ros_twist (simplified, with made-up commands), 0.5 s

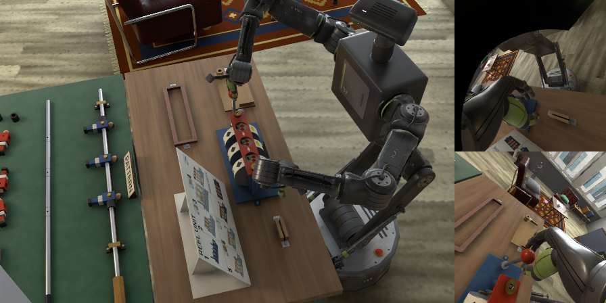R 439 -250 1067, 0 0 -100, -20 -98 1, 33, tips 14 22 124, 24 71 125, 6 70 125, -10 43 56, -22 42 51. L 448 234 1099, 1 -1 -100, 82 57 0, 35, tips 15 -22 124, 24 -72 125, 7 -72 125, -10 -40 66, -21 -39 59. Base. Camera 884 1036 2392, -19 -60 -77, -94 35 -4

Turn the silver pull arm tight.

right_twist: {linear: {x: 0.000, y: -0.001, z: -0.002}, angular: {x: 0.00, y: 0.01, z: 1.76}}
right_gripper: {position: 0.043}
right_thumb: {thumb_x: 0.001, thumb_y: -0.008, thumb_z: 0.000}
right_index: {index_x: 0.000, index_y: 0.008, index_z: 0.000}
right_middle: {middle_x: 0.000, middle_y: 0.007, middle_z: 0.000}
right_ring: {ring_x: 0.001, ring_y: -0.005, ring_z: 0.012}
right_little: {little_x: 0.001, little_y: -0.004, little_z: 0.010}
left_twist: {linear: {x: -0.001, y: 0.000, z: 0.001}, angular: {x: 0.00, y: 0.00, z: 0.00}}
left_gripper: {position: 0.035}
left_thumb: {thumb_x: 0.000, thumb_y: 0.000, thumb_z: 0.000}
left_index: {index_x: 0.000, index_y: 0.000, index_z: 0.000}
left_middle: {middle_x: 0.000, middle_y: 0.000, middle_z: 0.000}
left_ring: {ring_x: 0.000, ring_y: 0.000, ring_z: 0.000}
left_little: {little_x: 0.000, little_y: 0.000, little_z: 0.000}
cmd_vel: {linear: {x: 0.000, y: 0.000}, angular: {z: 0.000}}
